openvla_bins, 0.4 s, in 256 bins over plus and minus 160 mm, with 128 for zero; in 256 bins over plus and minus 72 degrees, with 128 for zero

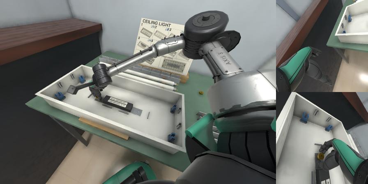R -221 24 508, -8 70 71, -67 -57 48, 31, tips 15 24 124, 24 70 125, 7 70 125, -10 40 66, -21 39 59. L -468 101 237, -9 69 72, 52 65 -56, 96, tips 15 12 123, 21 -106 124, 4 -106 125, -13 -107 122, -28 -104 102. Base. Head -32 37. Camera 425, 10 -69 -72

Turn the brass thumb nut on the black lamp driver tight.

129 128 128 133 93 92 83 128 128 128 128 128 128 128 128 128 128 128 128 128 128 128 128 128 128 128 128 128 255 128 128 128 128 128 128 128 128 128 128 128 128 128 128 128 128 128 128 128 128
